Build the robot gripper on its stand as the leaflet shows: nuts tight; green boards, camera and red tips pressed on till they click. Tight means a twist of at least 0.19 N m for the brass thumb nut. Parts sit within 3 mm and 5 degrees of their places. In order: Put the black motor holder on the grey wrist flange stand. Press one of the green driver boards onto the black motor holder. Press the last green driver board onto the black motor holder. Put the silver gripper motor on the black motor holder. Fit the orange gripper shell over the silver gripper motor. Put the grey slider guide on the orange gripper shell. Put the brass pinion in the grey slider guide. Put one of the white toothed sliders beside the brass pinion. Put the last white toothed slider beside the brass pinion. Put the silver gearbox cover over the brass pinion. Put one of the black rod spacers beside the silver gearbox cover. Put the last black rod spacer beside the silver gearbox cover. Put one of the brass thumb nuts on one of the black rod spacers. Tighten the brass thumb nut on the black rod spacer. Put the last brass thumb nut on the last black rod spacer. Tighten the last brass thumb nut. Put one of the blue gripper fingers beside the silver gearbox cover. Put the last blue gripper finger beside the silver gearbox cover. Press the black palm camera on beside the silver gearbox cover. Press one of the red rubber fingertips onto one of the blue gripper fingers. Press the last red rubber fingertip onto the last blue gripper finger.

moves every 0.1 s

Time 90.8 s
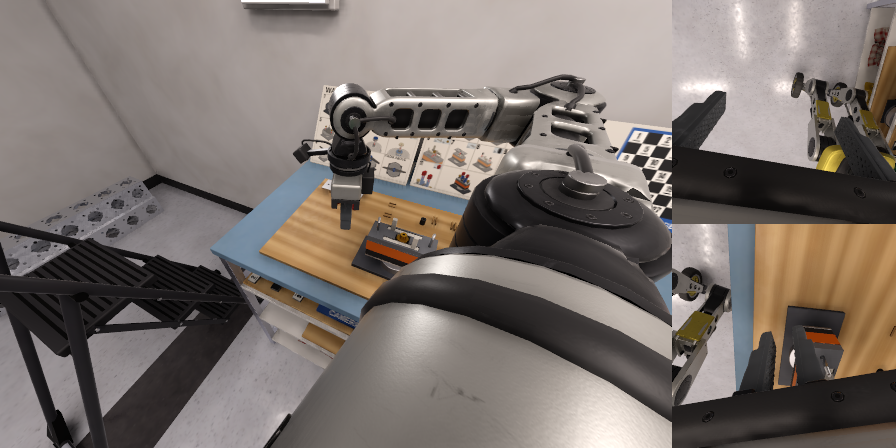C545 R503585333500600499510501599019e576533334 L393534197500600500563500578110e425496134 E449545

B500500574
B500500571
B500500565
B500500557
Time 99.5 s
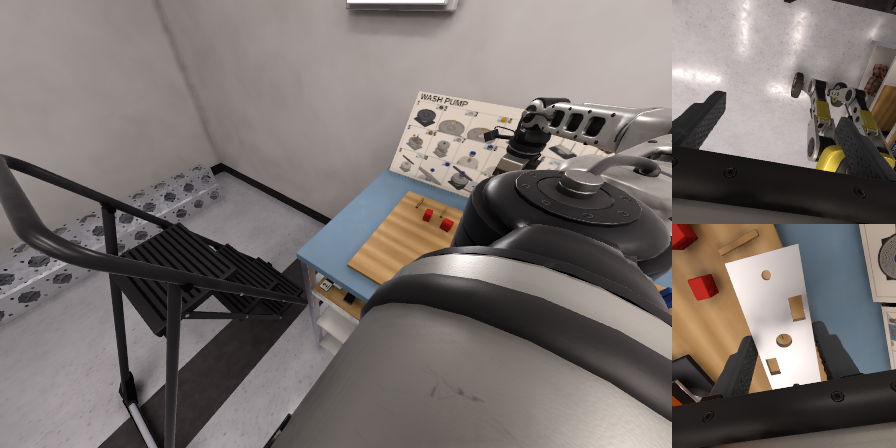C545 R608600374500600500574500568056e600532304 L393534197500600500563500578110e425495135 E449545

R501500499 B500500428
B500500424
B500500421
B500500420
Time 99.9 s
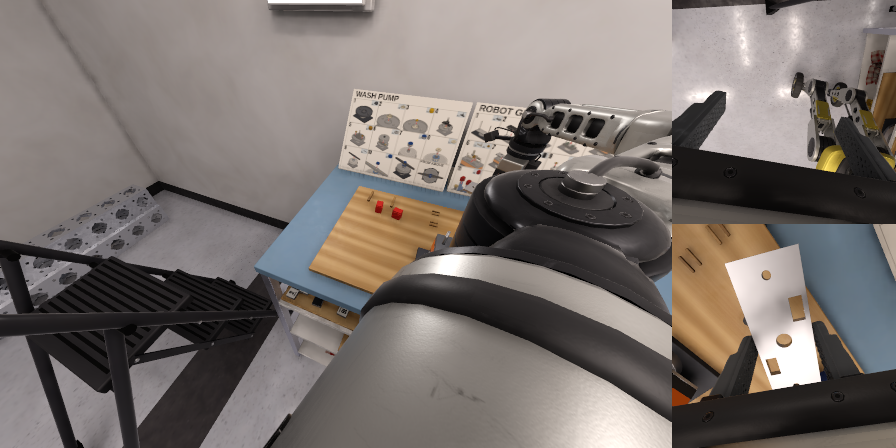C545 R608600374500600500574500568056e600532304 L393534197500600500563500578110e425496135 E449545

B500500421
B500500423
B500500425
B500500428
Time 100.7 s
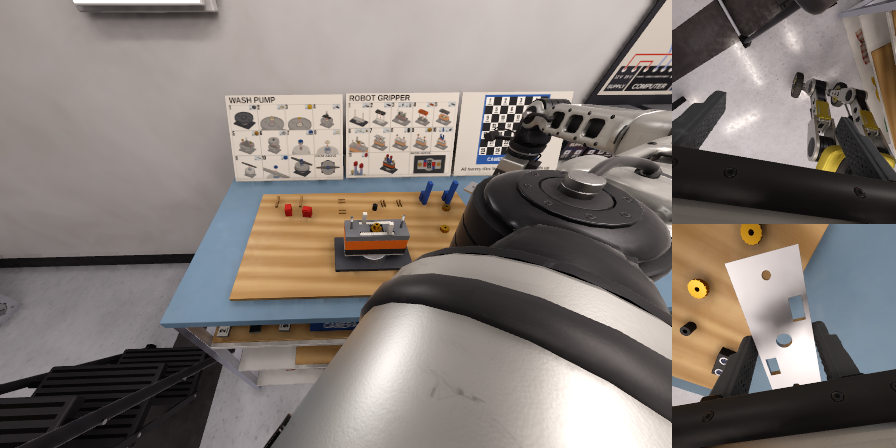C545 R608600374500600500574500568056e600532304 L393534197500600500563500578110e425496135 E449545

B500500464
B500500473
L500500499 B500500483
R499500501 B500500493
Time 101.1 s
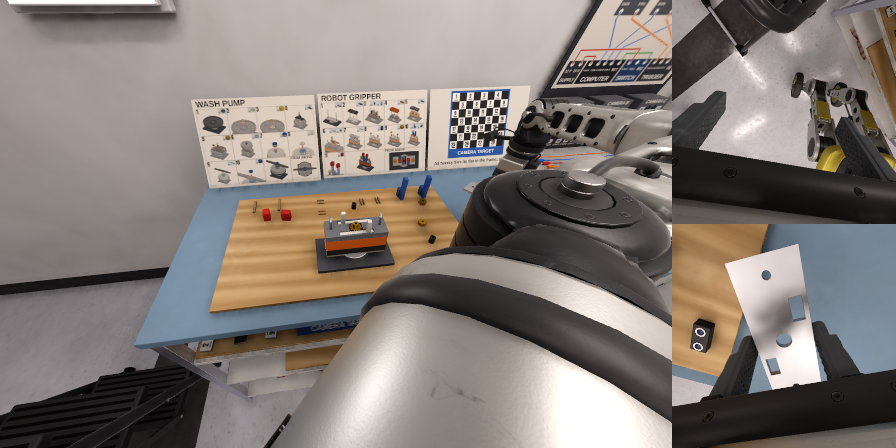C545 R608600374500600500574500568056e600532304 L393534197500600500563500578110e425496134 E449545

L500500499
hold
R500499500
hold
hold
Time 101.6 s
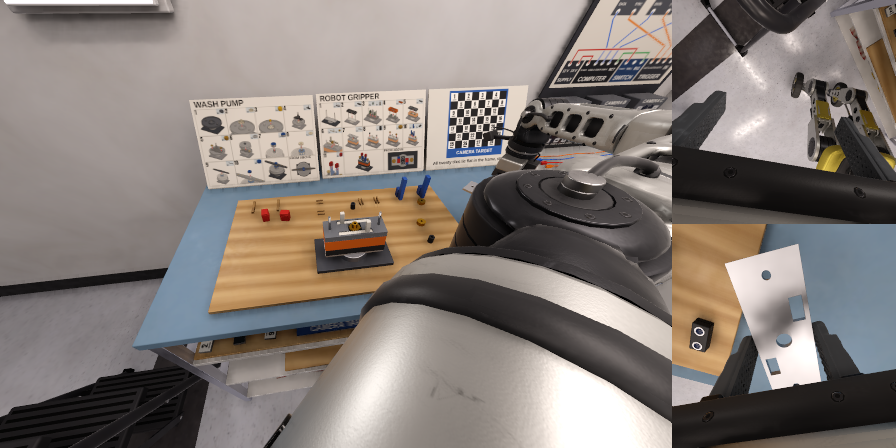C545 R608600375500600500574500568056e600532304 L393534197500600500563500578110e425496134 E449545

R487498499500496500500
R472496498500492500500
R458493497500488500500
R450492496500486500500
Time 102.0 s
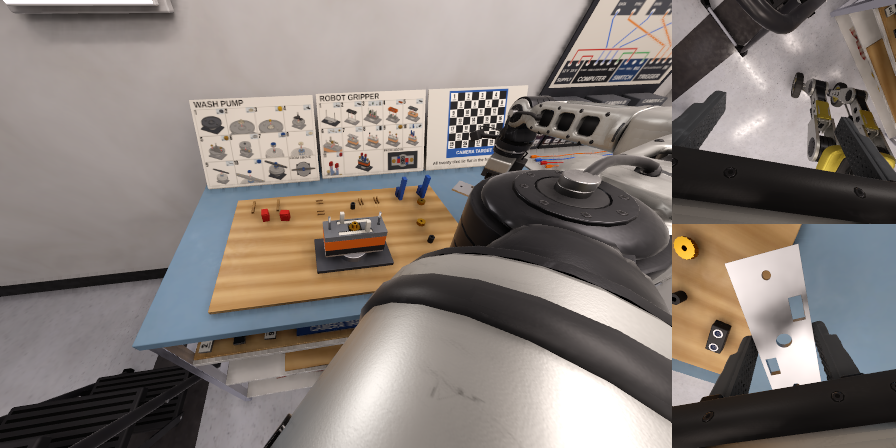C545 R597599374500600500566500575056e600530303 L393534197500600500563500578110e425496134 E449545

R446492496500485500500e499498502
R444491496499484500500e497502507
R444491496499484501500
R444492496500484501500
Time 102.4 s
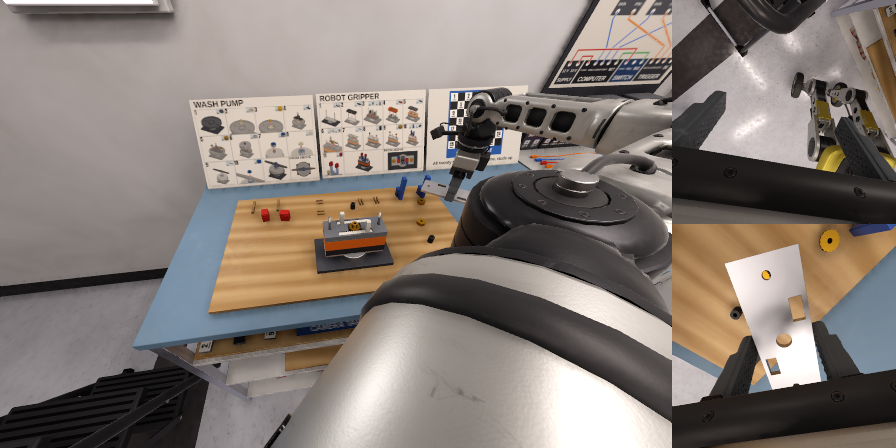C545 R573595372500600500546500589056e599530306 L393534197500600500563500578110e425496134 E449545

R445492496500484500500
R445492496500484500500
R444492496500485500500
R444492496500485501500
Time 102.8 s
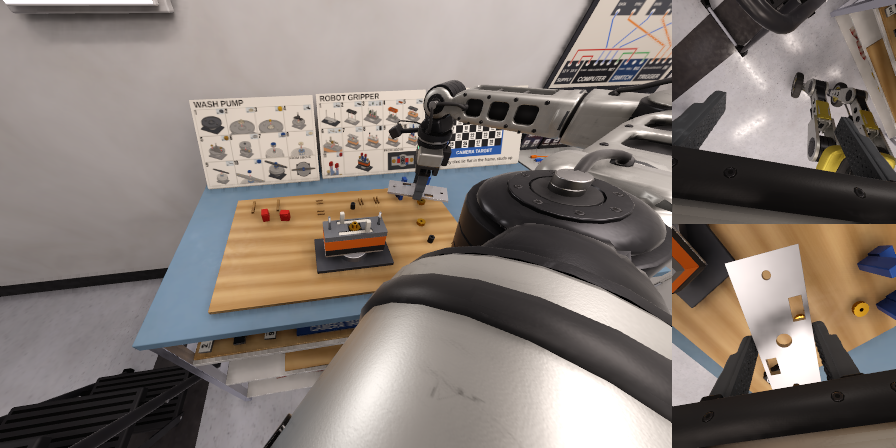C545 R548591370500600501523499597056e594529315 L393534197500600500563500578110e425496134 E449545

R445492496499484501500
R445491496499484500500
R445491496500484500500
R447492496500485500500
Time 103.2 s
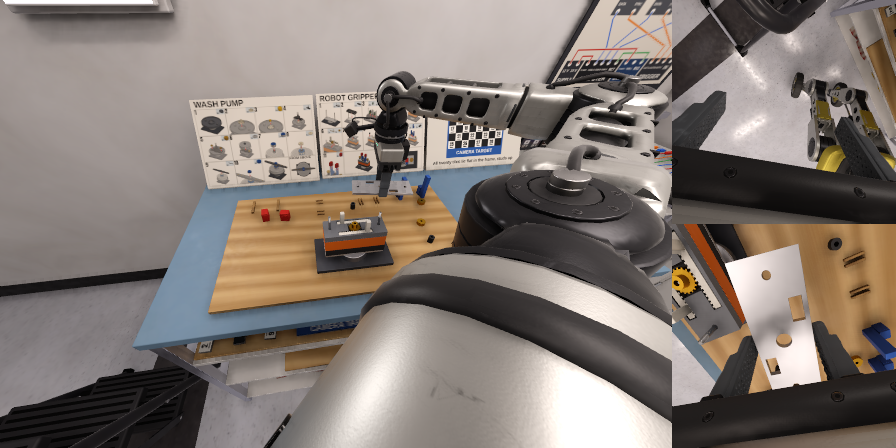C545 R524588368500600500499500600056e583531327 L393534197500600500563500578110e425496134 E449545

R457494497500488500500
R471495498500492501500
R486497499500496501500
R496499499
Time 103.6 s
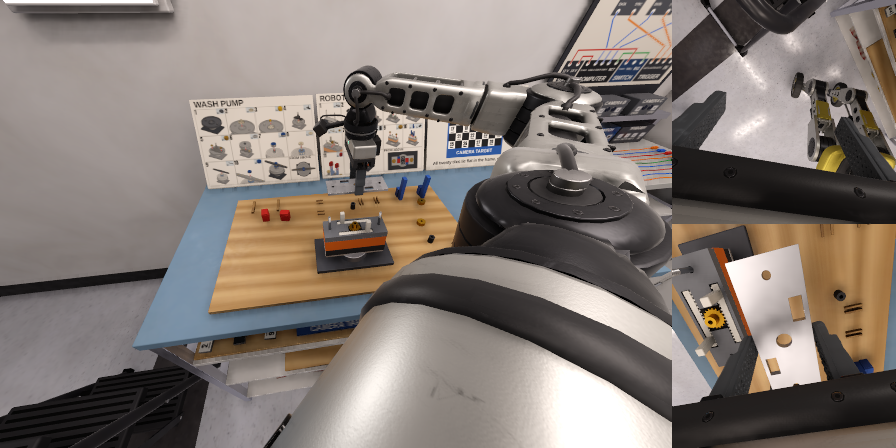C545 R511586367500600500486500599056e575533334 L393534197500600500563500578110e425496134 E449545

hold
hold
R499500481
R498500462
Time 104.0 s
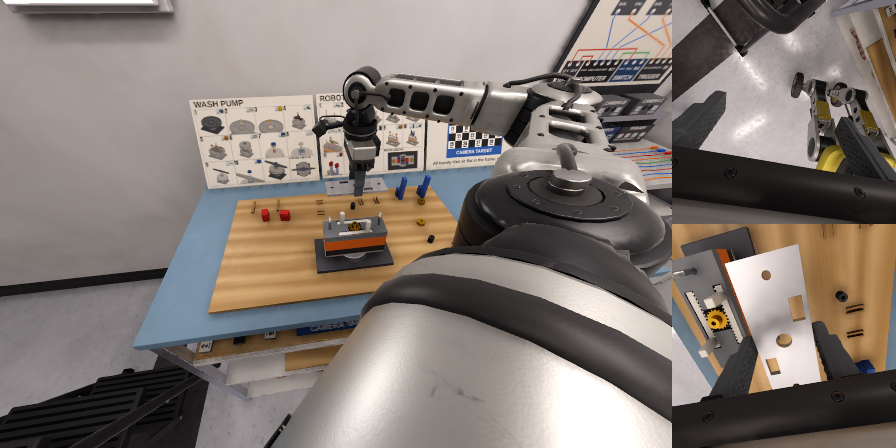C545 R510586364500600500486500599056e576533334 L393534197500600500563500578110e425496134 E449545

R498499455
R498499457500500500500
R498502468
R499504481
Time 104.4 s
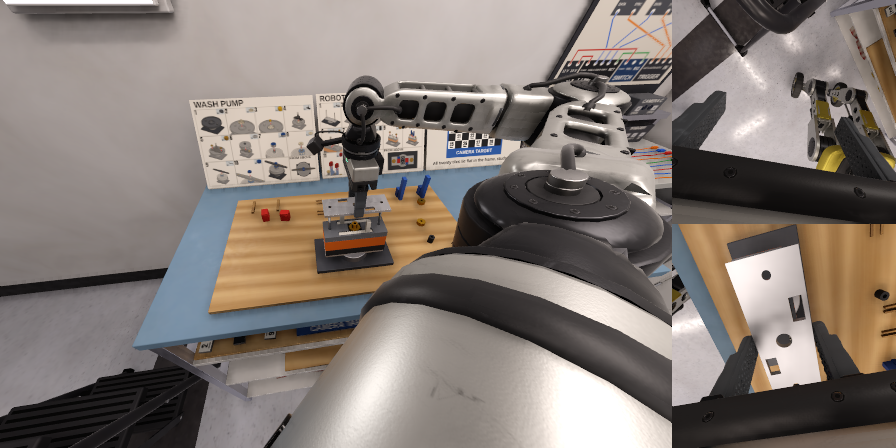C545 R509586346500600501486499599056e580532331 L393534197500600500563500578110e425496134 E449545

R500506492
R500506498
R500505500
R500505500
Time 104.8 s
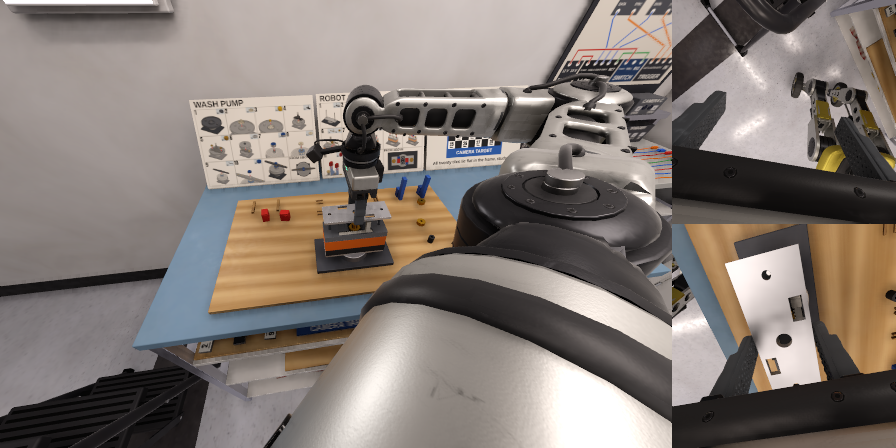C545 R509589344500600500486500599056e580532330 L393534197500600500563500578110e425496134 E449545

R500506500
R500506500
R500507500
R500507500
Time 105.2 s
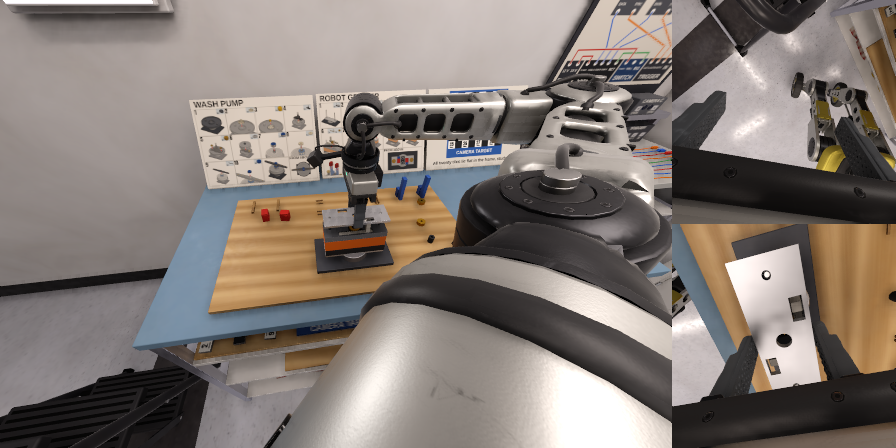C545 R509592344500600500486500599056e580532330 L393534197500600500563500578110e425496134 E449545

R500504500
hold
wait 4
R499499499
hold
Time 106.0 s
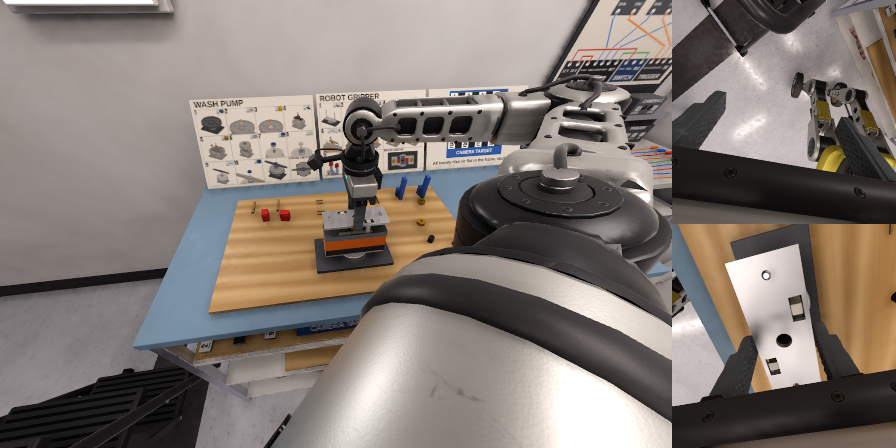C545 R509593344500600500486500599056e580532331 L393534197500600500563500578110e425496134 E449545

hold
hold
R500506499
R500513499
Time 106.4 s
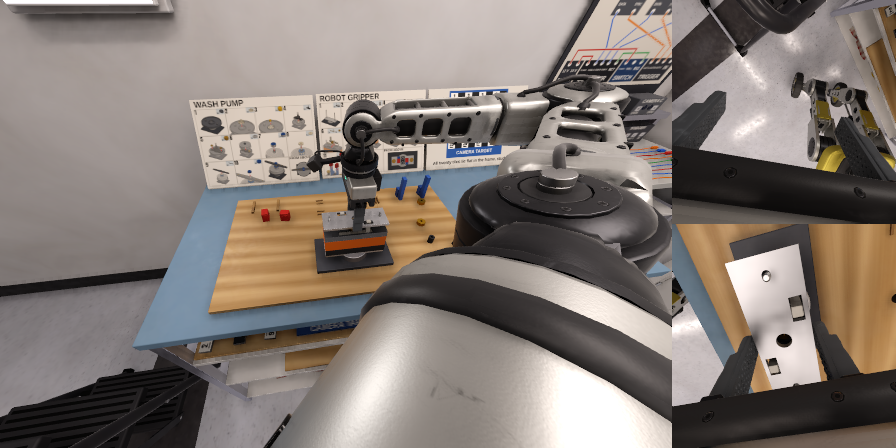C545 R509594344500600500486500599056e580532331 L393534197500600500563500578110e425496134 E449545

R500512499
R500508499
R500507499
R500511499
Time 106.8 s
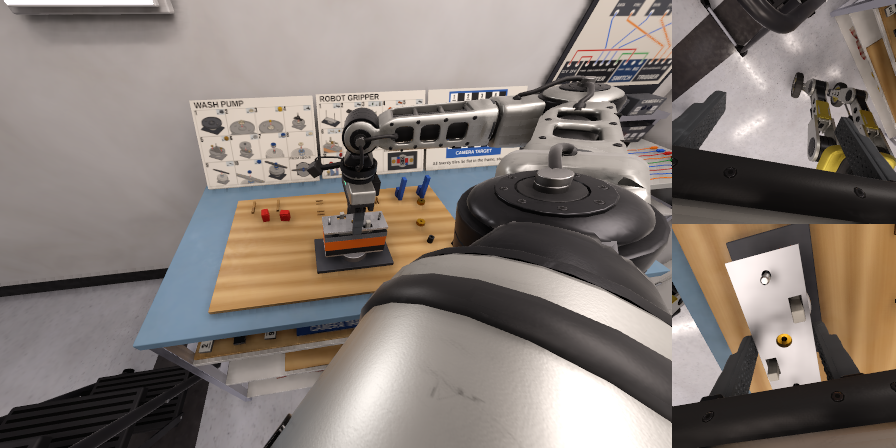C545 R509597345500600501486499599056e579532331 L393534197500600500563500578110e425496135 E449545

hold
R501511499
hold
hold
R501502499
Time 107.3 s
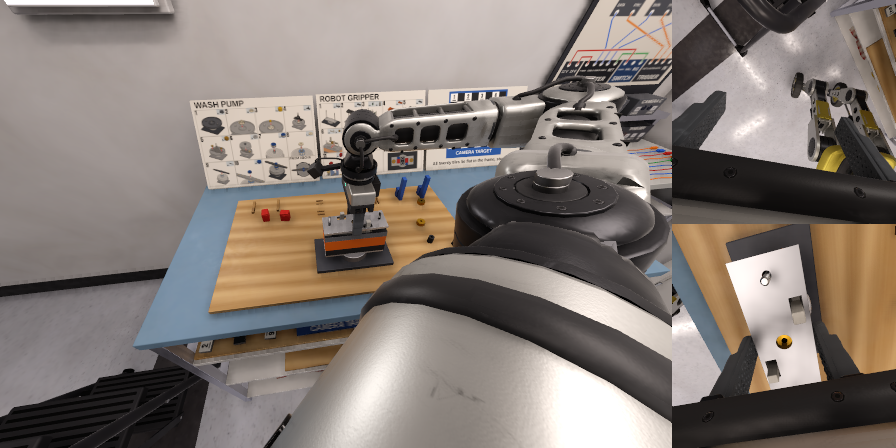C545 R509597345500600501486499599056e579532331 L393535197500600500563500578110e425496135 E449545

R500496499
R500494499
hold
hold
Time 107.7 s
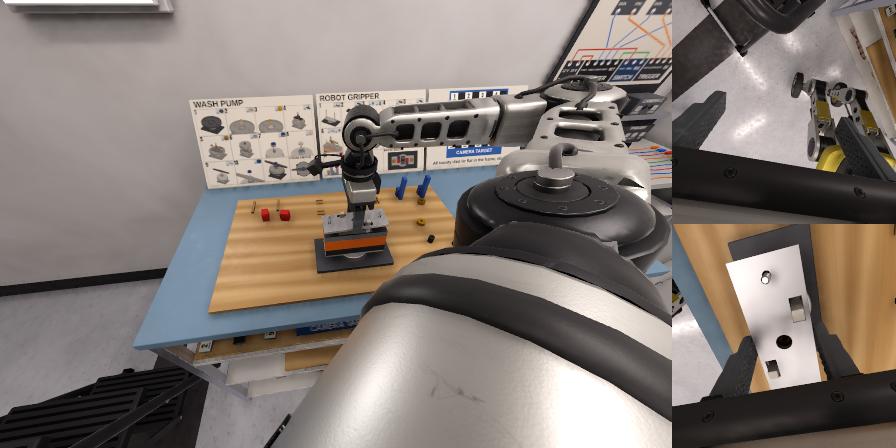C545 R509596344500600500486500599056e579532331 L393534197500600500563500578110e425496134 E449545

hold
R501505499
R501509499
R500509498
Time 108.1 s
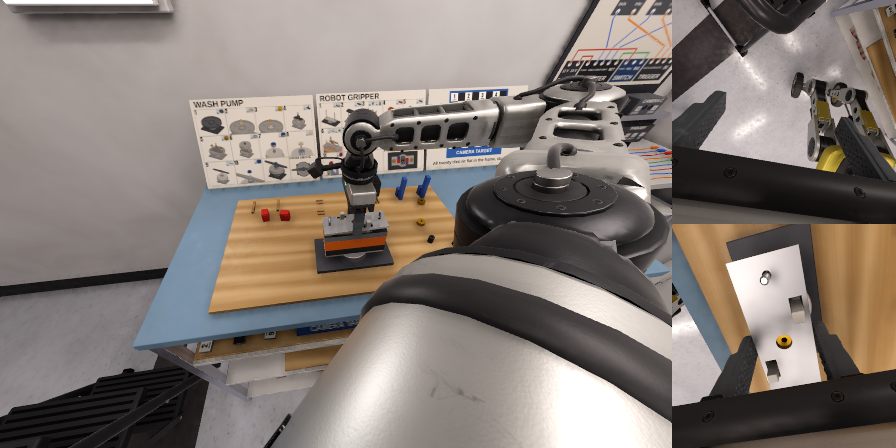C545 R509598344500600500486500599056e579532331 L393534197500600500563500578110e425496134 E449545

R500506498
R500503498
hold
hold
R501502499500500499510
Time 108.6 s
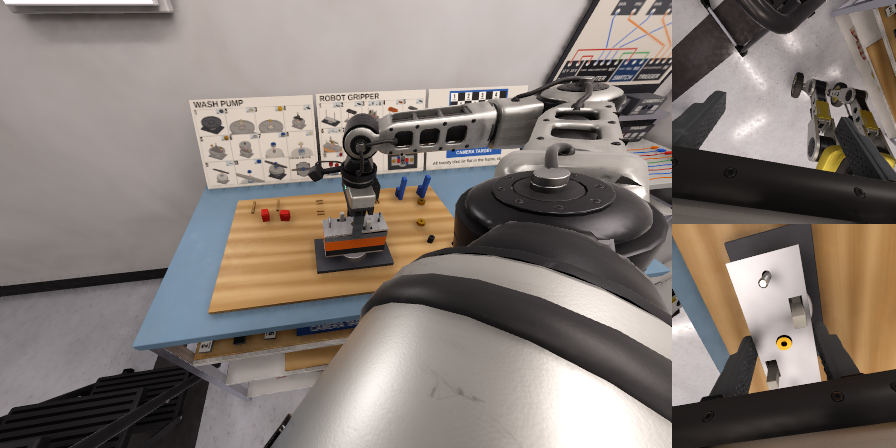C545 R509599344499600501486499599056e579532331 L393534197500600500563500578110e425496134 E449545

R501502499500500499509
hold
R500500500
R500495500
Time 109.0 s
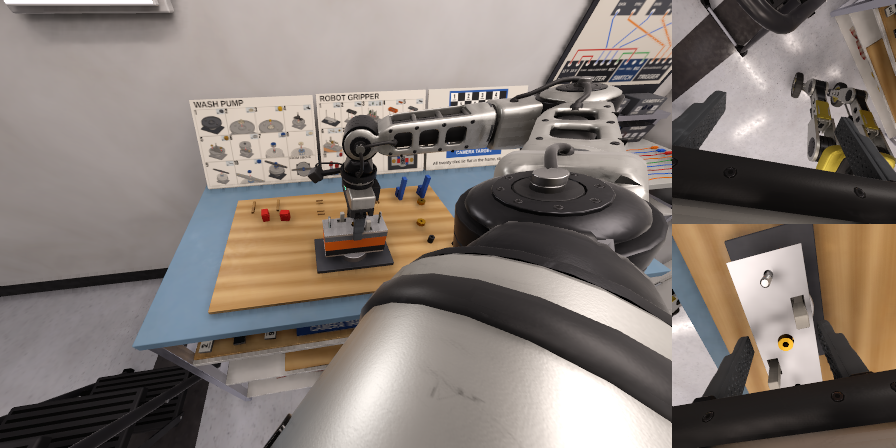C545 R509599344500600500486500599065e579533331 L393534197500600500563500578110e425496134 E449545

R500487500
R508478502500503500471
R523469505500509500500
R539472507500515500500
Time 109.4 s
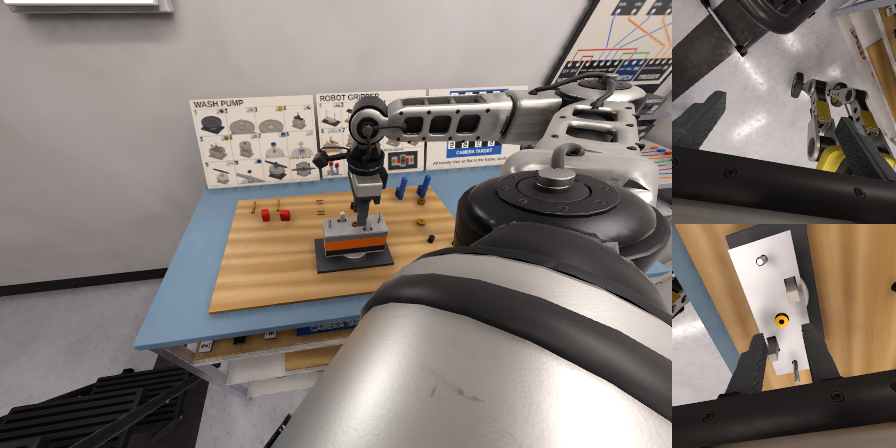C545 R514590345500600501492499600036e584531327 L393534197500600500563500578110e425496134 E449545

R551487509500520500500
R555506510500522500500e529489459
R552524510499521500500e523492464
R549534510500520500500e515493472
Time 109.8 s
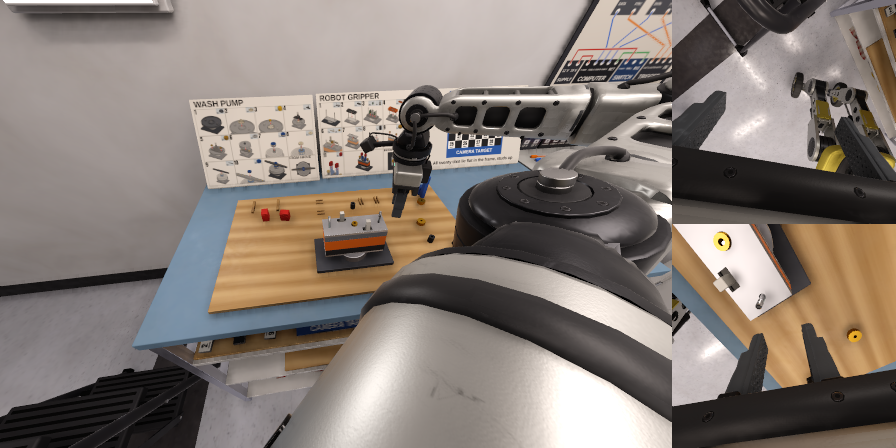C545 R536591349500600500523500597036e596526311 L393534197500600500563500578110e425496135 E449545

R548537510500519500500e511494478
R548537509500518500500e506496485
R547537509500518499500e505498489
R541532507501516499500e503501493
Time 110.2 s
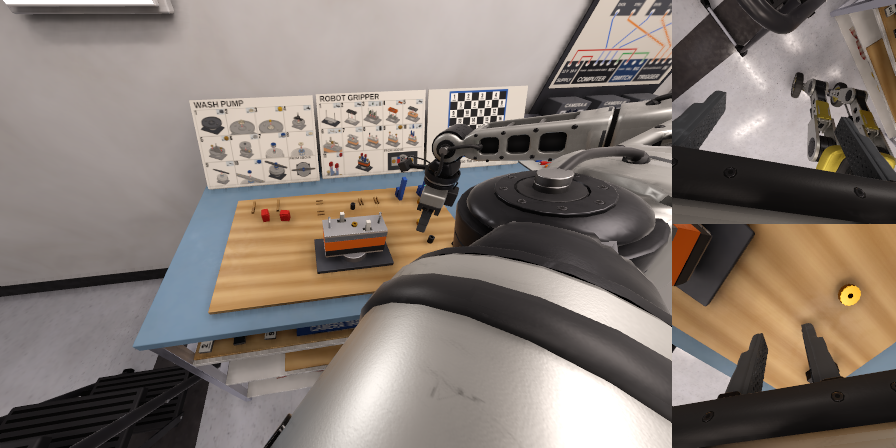C545 R559610354500600499552500585036e600524303 L393534197500600500563500578110e425496134 E449545

R531524506501512500500e502503496
R519514503500507500500e501501498
R507505501500503500500
R501501500
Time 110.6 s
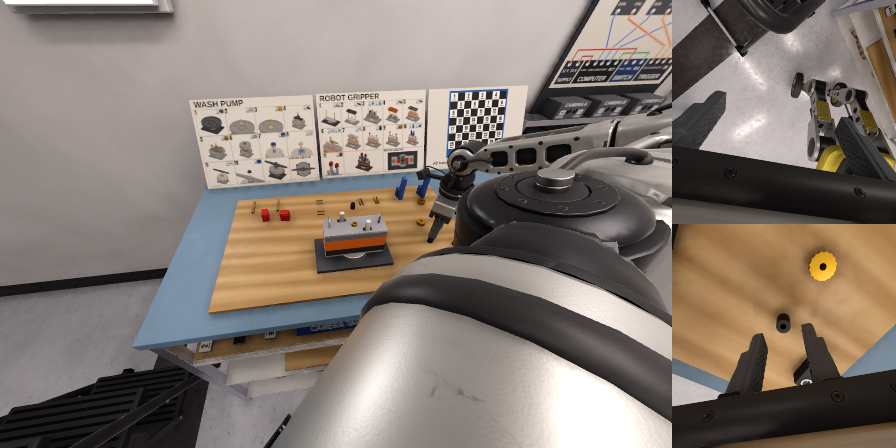C545 R566615355500600500560500580036e600525302 L393534197500600500563500578110e425496134 E449545

hold
hold
R499508500
R498516500
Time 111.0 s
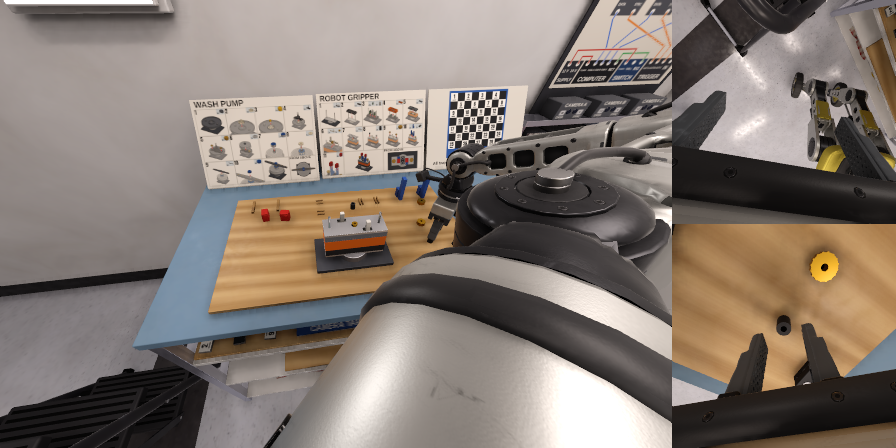C545 R566617355500600500560500580036e600525303 L393534197500600500563500578110e425496134 E449545

R498517500
R500514500
R500510500
R500507500
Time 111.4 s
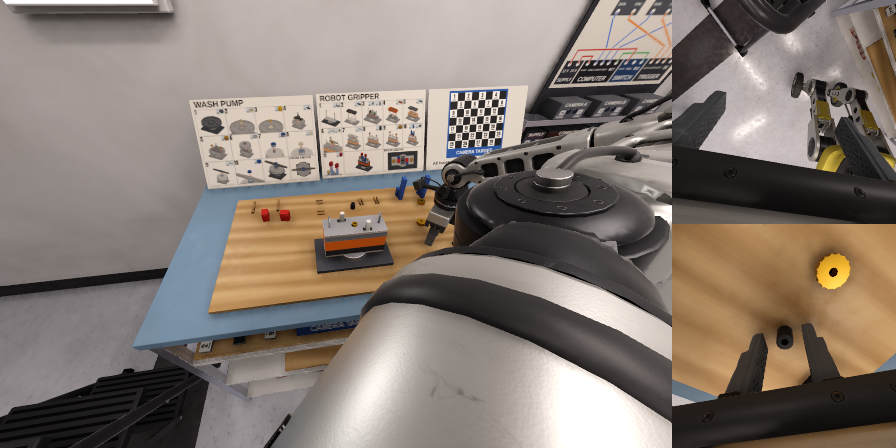C545 R566623355500600500560500580036e598526306 L393534197500600500563500578110e425496134 E449545

hold
hold
hold
R500500500500500500464
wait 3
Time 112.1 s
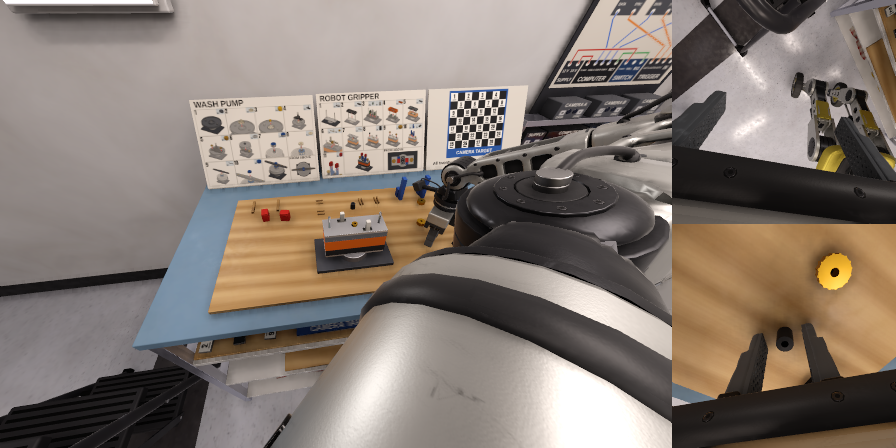C545 R566624355500600500560500580036e598526307 L393534197500600500563500578110e425496134 E449545

hold
hold
hold
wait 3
R500491500
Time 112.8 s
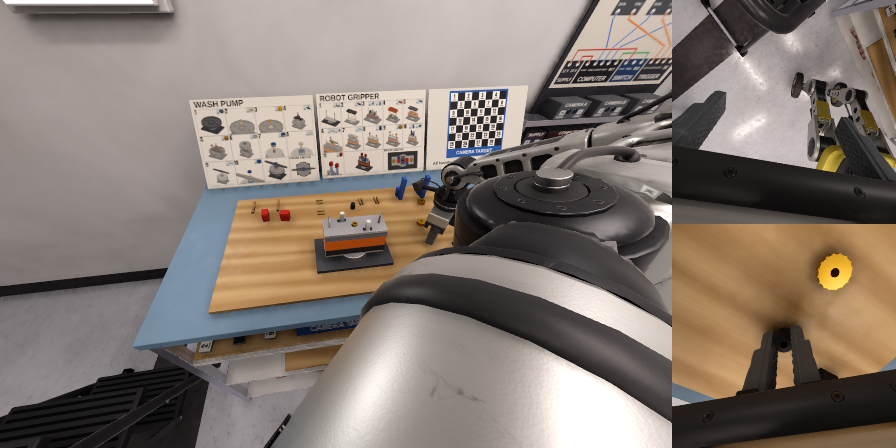C545 R566623355500600500560500580015e598526307 L393534197500600500563500578110e425496134 E449545

R498481500500499500500
R486470497500495500500e504496490
R472462494500490500500e502498494
R463460493500487500500e500498499
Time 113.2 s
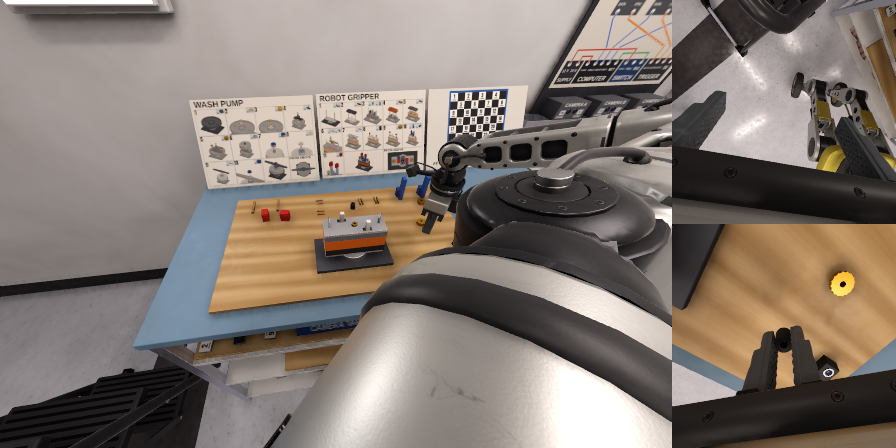C545 R555607353500600501549499587015e600524303 L393534197500600500563500578110e425496134 E449545

R458462492500485500500e496500508
R456463491499484500500e494502513
R456463491499484500500e492505518
R456465490499484500500
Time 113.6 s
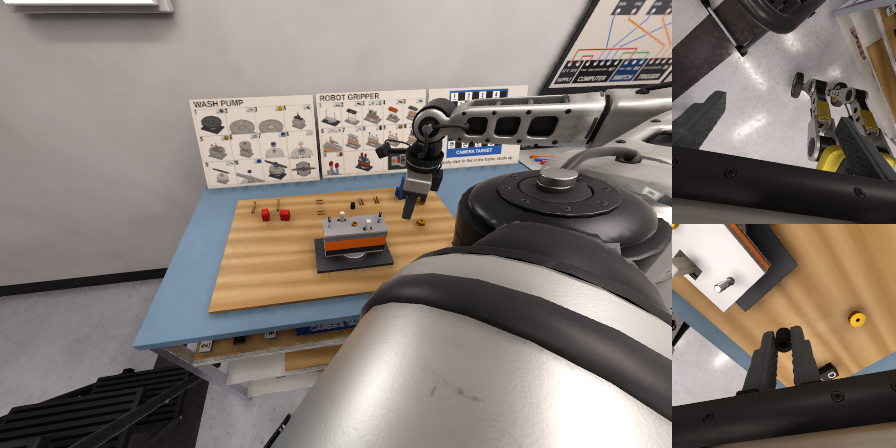C545 R539593350500600500530500596015e598525308 L393534197500600500563500578110e425496134 E449545

R456467492500485500500
R464478493500487500500
R473490494500490500500
R485497497
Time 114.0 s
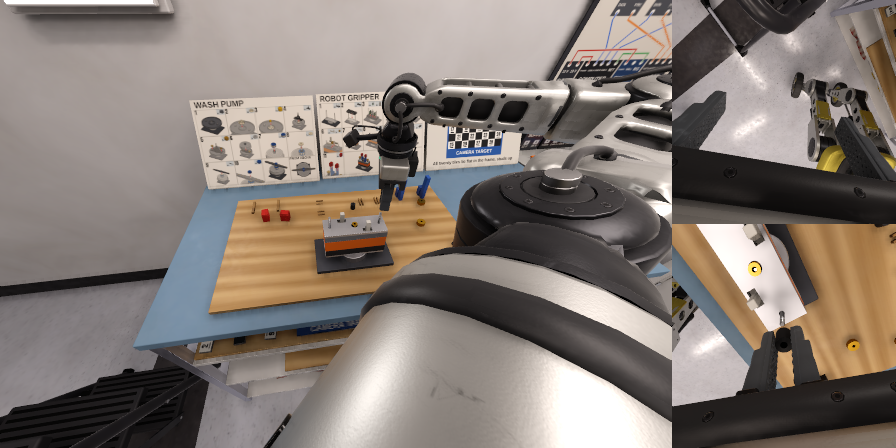C545 R524585346500600501512499599015e591528318 L393535197500600500563500578110e425496134 E449545

hold
hold
hold
R500500500500499500500
R500501500
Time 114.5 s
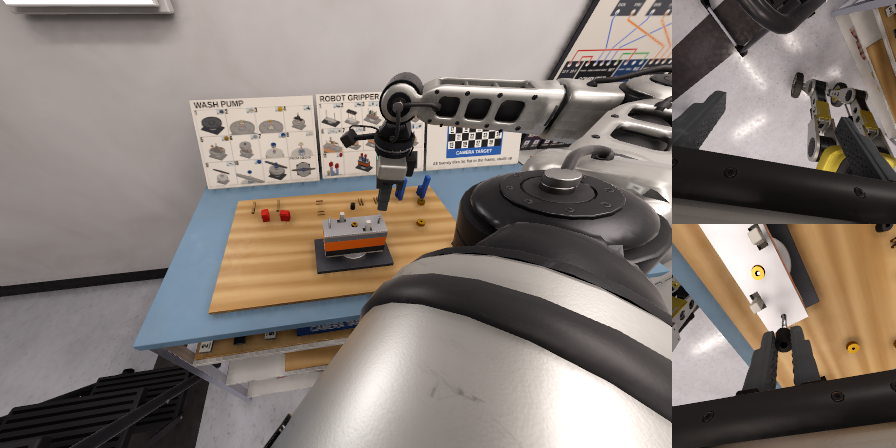C545 R524585347500600501512499599015e591528319 L393535197500600500563500578110e425496134 E449545

R500504500
R500507500
R500508500
R500508500
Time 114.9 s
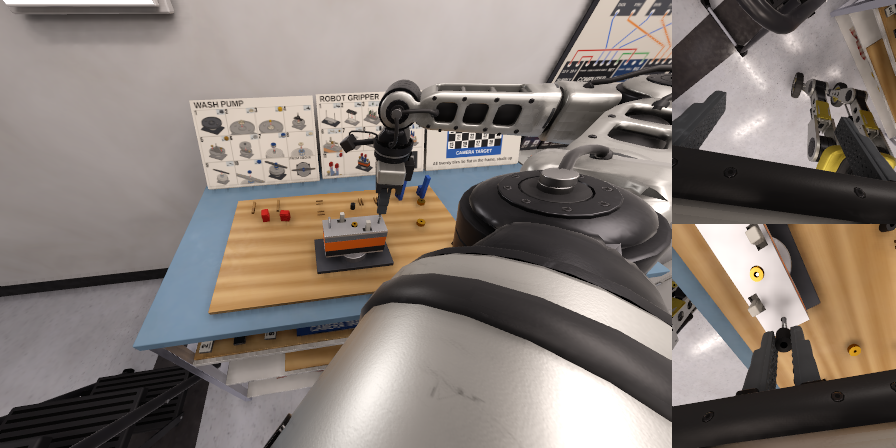C545 R524587347500600501512499599015e591528319 L393535197500600500563500578110e425496134 E449545

R500508500
R500507500
R500504500
hold
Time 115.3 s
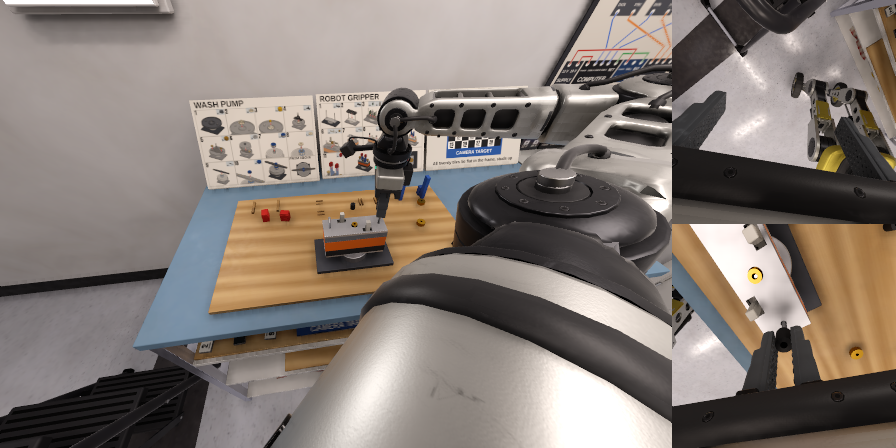C545 R524590347500600500512499599015e590528319 L393535197500600500563500578110e425496134 E449545

hold
R500511500
R500521500
R500518500
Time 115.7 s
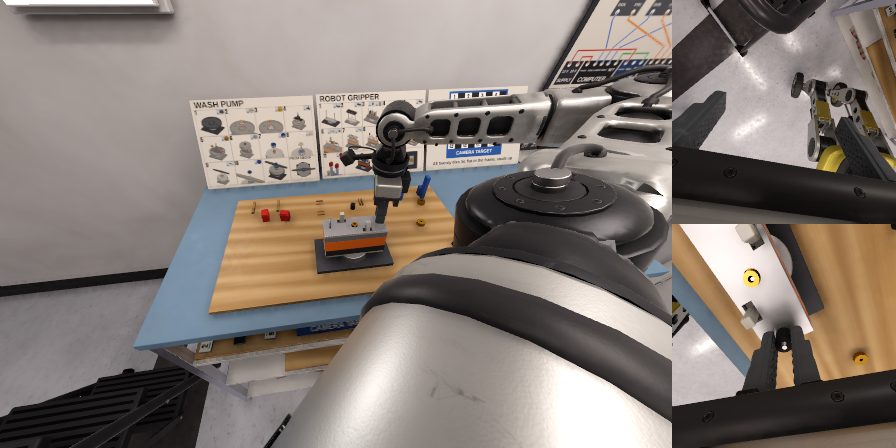C545 R524596347501600500512500599015e590528320 L393535197500600500563500578110e425496134 E449545

R500509500
hold
hold
hold
R500500500499500500510
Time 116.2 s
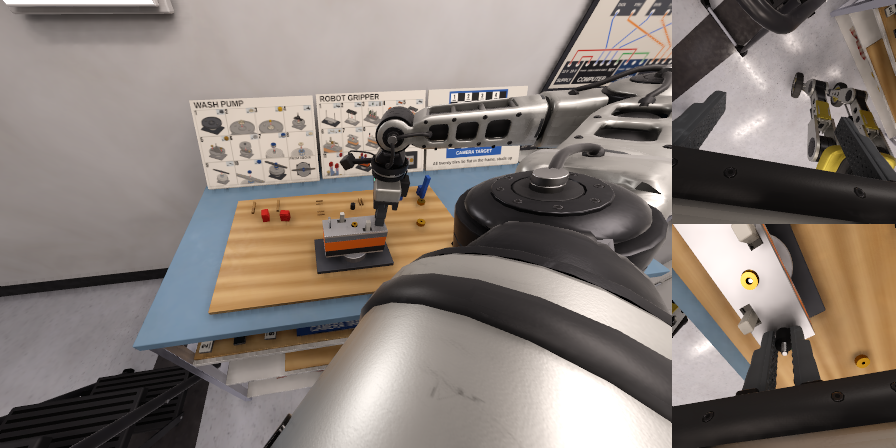C545 R524597347500600500512500599015e590528320 L393535197500600500563500578110e425496134 E449545

hold
hold
hold
R500493500
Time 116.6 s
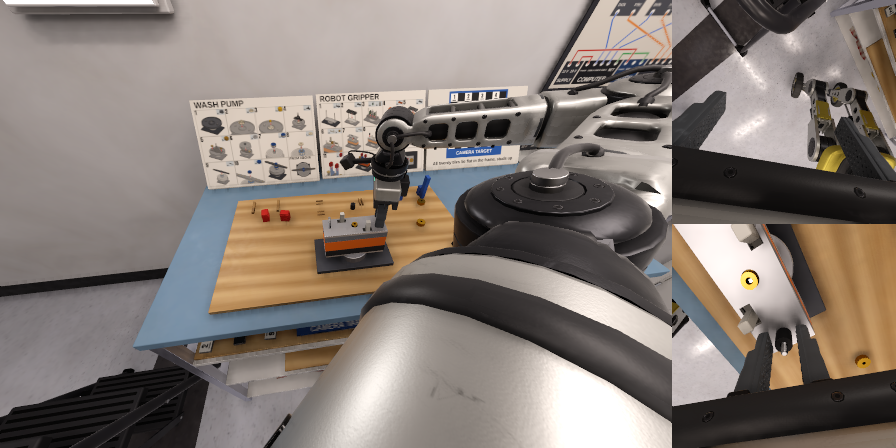C545 R524597347500600500512500599025e590528320 L393535197500600500563500578110e425496134 E449545

R500480500
R497475511501500500511e499505502
R492482530
R488500544
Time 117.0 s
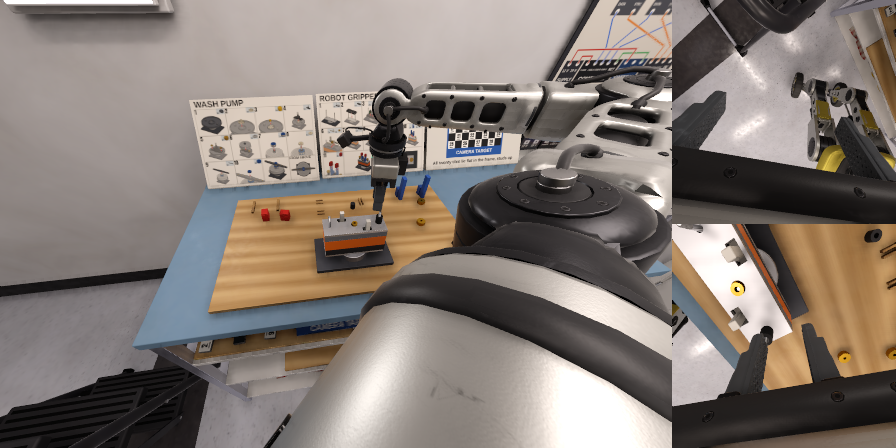C545 R522588355500600501512499599036e588529323 L393534197500600500563500578110e425496135 E449545

R487521547499500500500
R488533546
R489537546
R489538546
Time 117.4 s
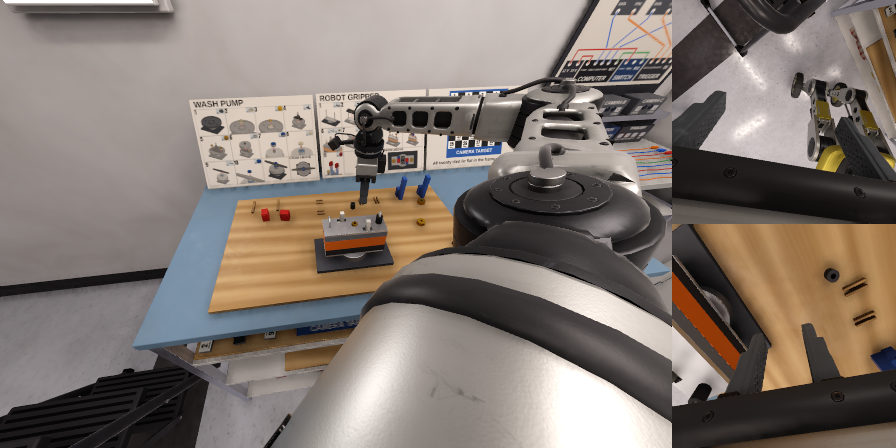C545 R516601376500600499512501599036e576534334 L393534197500600500563500578110e425496134 E449545

R488539546
R490534540
R493525529
R496515518
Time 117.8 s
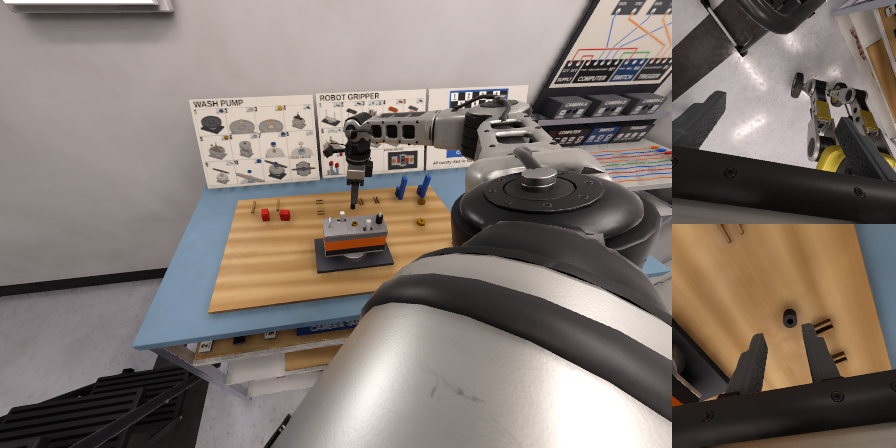C545 R512614391500600499512501599036e562540341 L393534197500600500563500578110e425496134 E449545

R499507508
R500502502
hold
hold
R500508500
